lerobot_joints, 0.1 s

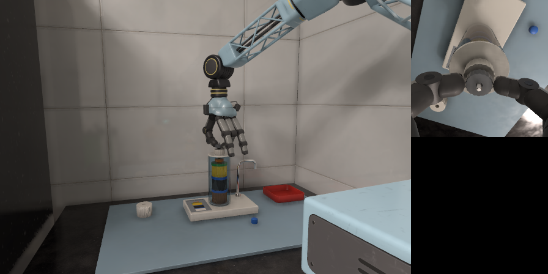R joints 24 52 45 80 -39 63 -168, 843 27 251, 0 -1 -100, -97 -26 0, 31, tips 0 -29 158, 30 97 175, 0 26 160, -30 97 175. Torso joints 605. Camera -33 414 415, 93 -35 -13, -36 -93 -1
{"j1.pos": 24.2, "j2.pos": 52.4, "j3.pos": 45.1, "j4.pos": 80.3, "j5.pos": -39.3, "j6.pos": 63.4, "j7.pos": -167.9, "grip.pos": 21, "thumb_x.pos": 0.0, "thumb_y.pos": -28.7, "thumb_z.pos": 157.8, "index_x.pos": 30.3, "index_y.pos": 97.2, "index_z.pos": 175.4, "middle_x.pos": 0.0, "middle_y.pos": 25.9, "middle_z.pos": 159.8, "ring_x.pos": -30.3, "ring_y.pos": 97.1, "ring_z.pos": 175.3, "t1.pos": 604.7}

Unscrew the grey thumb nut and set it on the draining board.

{"j1.pos": 24.3, "j2.pos": 52.6, "j3.pos": 45.1, "j4.pos": 80.4, "j5.pos": -39.5, "j6.pos": 63.1, "j7.pos": -168.2, "grip.pos": 24, "thumb_x.pos": 0.0, "thumb_y.pos": -30.5, "thumb_z.pos": 157.9, "index_x.pos": 30.3, "index_y.pos": 116.2, "index_z.pos": 163.4, "middle_x.pos": 0.0, "middle_y.pos": 28.9, "middle_z.pos": 159.8, "ring_x.pos": -30.3, "ring_y.pos": 117.2, "ring_z.pos": 162.3, "t1.pos": 604.7}
